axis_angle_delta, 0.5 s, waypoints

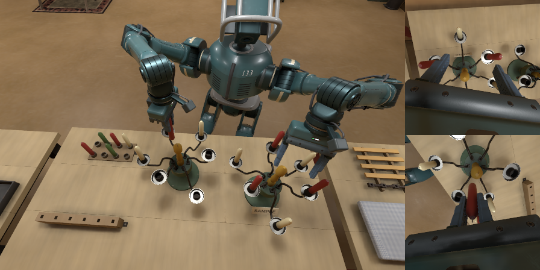R 482 -107 364, 0 0 -100, 99 11 0, 19. L 489 284 382, 42 0 -91, 1 -100 0, 85. Base. Camera 781 126 846, -52 -20 -83, -38 93 1

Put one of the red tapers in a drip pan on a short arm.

right position: -1.5 10.0 -1.6; rotation: 0.04 0.01 1.00 12.1; gripper: 0.0
left position: 0.0 0.0 0.0
base: 0.0 0.0 0.0
